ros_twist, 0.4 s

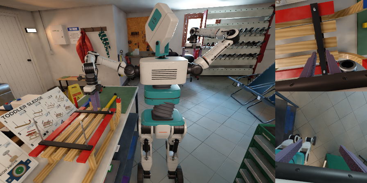R 320 -300 366, 0 0 -100, 0 -100 0, 128. L -200 445 191, 0 0 -100, 99 -11 0, 32. Base. Camera -891 127 602, 91 6 -40, 5 -100 -4

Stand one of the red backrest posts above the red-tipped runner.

right_twist: {linear: {x: 0.000, y: 0.000, z: 0.000}, angular: {x: 0.00, y: 0.00, z: 0.00}}
right_gripper: {position: 0.128}
left_twist: {linear: {x: 0.001, y: 0.000, z: 0.073}, angular: {x: 0.00, y: 0.00, z: 0.00}}
left_gripper: {position: 0.032}
cmd_vel: {linear: {x: 0.000, y: 0.000}, angular: {z: 0.000}}
